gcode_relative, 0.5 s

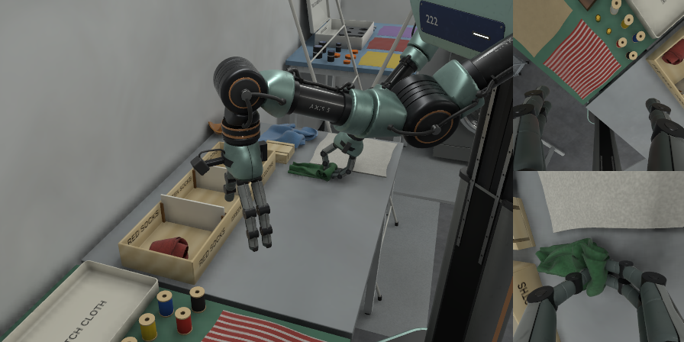R 131 -417 24, 30 -29 -91, -64 64 -42, 15, tips 0 -17 143, 12 15 145, -12 14 145. L 613 96 312, 0 0 -100, 0 -100 0, 126, tips 0 75 145, 12 -74 147, -12 -74 147. Base. Camera 850 755 800, -32 -81 -50, -93 38 -1

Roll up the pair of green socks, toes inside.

T1 G91 G1 X1.5 Y-1.8 Z3.3 A-9.0 B-8.5 C0.6 S0.0
T1 M100 (thumb) 0.0 2.5 0.6
T1 M100 (index) 0.0 -3.1 0.3
T1 M100 (middle) 0.0 -2.2 0.4
T2 G91 G1 X-0.2 Y0.3 Z0.1
